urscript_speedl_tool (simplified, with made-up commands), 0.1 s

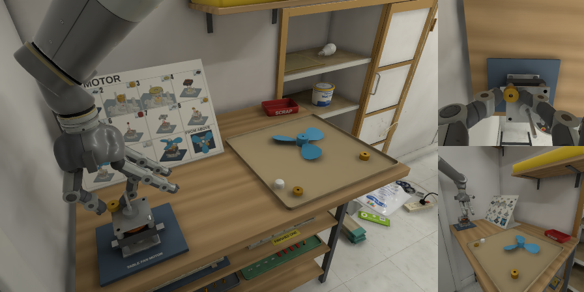R -239 377 392, 0 100 0, 92 0 39, 23, tips 0 -25 176, 30 122 159, 0 22 178, -30 122 159. Base. Camera 488, -3 55 84, 100 5 0

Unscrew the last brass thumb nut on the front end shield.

speedl(in_tool([0.000, 0.000, 0.000, 0.00, 0.00, -1.05]), a=5)
rq_move(242)
set_thumb([0.000, 0.049, -0.017])
set_index([0.000, -0.034, 0.021])
set_middle([0.000, -0.083, -0.029])
set_ring([0.000, -0.034, 0.020])
set_base([0.000, 0.000, 0.00])
